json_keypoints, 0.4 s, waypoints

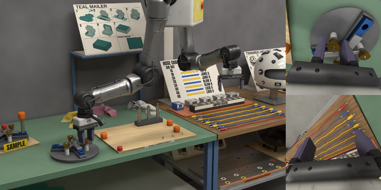R -253 0 222, -4 -4 -100, 96 26 -5, 94. L 313 464 71, 1 -1 -100, 51 86 0, 34. Base. Camera -420 1914 672, 30 -92 -25, -95 -30 -2
{"right": {"points": [-247.9, 4.9, 341.4, -308.2, -14.8, 224.7, -198.2, 14.5, 218.6]}, "left": {"points": [312.2, 464.4, 190.6, 326.6, 487.2, 70.6, 299.1, 440.4, 70.7]}, "base": [0.0, 0.0, 0.000]}

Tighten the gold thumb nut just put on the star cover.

{"right": {"points": [-247.7, 4.8, 341.4, -308.0, -15.0, 224.7, -198.0, 14.3, 218.5]}, "left": {"points": [312.5, 464.0, 190.6, 323.0, 480.5, 70.6, 303.0, 446.7, 70.6]}, "base": [-0.1, -0.1, 0.000]}
